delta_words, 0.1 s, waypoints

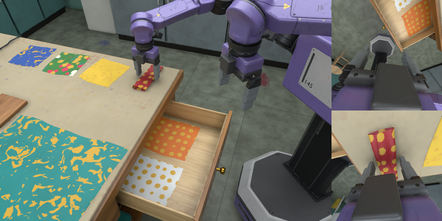R -100 626 837, 0 100 0, -91 0 42, 72. L 158 438 496, 0 100 0, -39 0 92, 94. Camera 1510, -3 71 71, 100 4 0

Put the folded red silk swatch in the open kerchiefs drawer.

R right 1 down 8 tipleft 1 L right 1
